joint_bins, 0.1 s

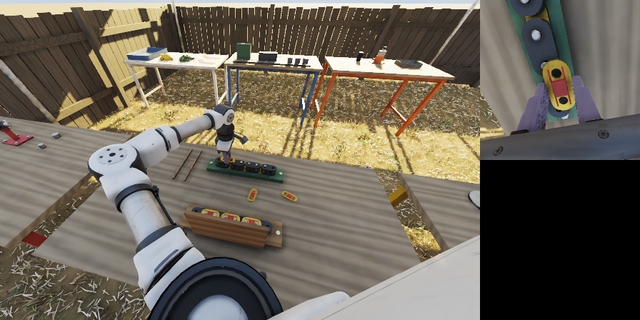R joints -32 97 95 92 83 84 61, 775 -134 96, 0 -1 -100, -87 50 0, 30. Torso joints 674. Base. Camera 248 -25 618, 67 -22 -71, -31 -95 0

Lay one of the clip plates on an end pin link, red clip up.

130 127 129 125 129 127 129 48 128 128 128 128
